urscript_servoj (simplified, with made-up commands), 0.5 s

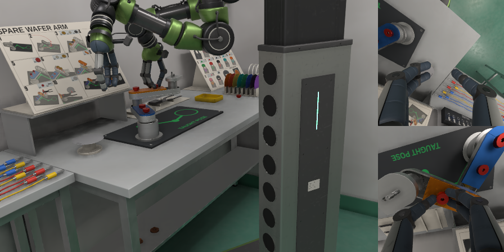R joints -69 48 32 -28 -109 -46, 338 308 162, 0 0 -100, -38 93 0, 16, tips 0 -16 145, 12 17 146, -12 18 146. L joints 78 -11 129 -38 -100 -122, 81 541 231, 0 0 -100, -85 52 0, 40, tips 0 29 146, 12 -28 146, -12 -28 146. Torso joints 816. Base. Camera -924 743 403, 87 -39 -30, -42 -90 -6
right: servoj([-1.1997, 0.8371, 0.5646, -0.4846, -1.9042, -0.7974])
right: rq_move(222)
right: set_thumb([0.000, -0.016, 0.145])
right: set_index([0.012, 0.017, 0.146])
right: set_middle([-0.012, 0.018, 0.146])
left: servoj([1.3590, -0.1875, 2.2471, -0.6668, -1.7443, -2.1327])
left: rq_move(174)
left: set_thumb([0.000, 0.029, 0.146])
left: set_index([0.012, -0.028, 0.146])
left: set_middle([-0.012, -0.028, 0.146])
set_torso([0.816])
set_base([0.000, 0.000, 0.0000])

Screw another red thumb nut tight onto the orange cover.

right: servoj([-1.2301, 0.6648, 0.8806, -0.6741, -1.7155, -1.3421])
right: rq_move(218)
right: set_thumb([0.000, -0.017, 0.145])
right: set_index([0.012, 0.018, 0.146])
right: set_middle([-0.012, 0.019, 0.146])
left: set_thumb([0.000, 0.029, 0.145])
set_base([0.000, 0.000, 0.0001])
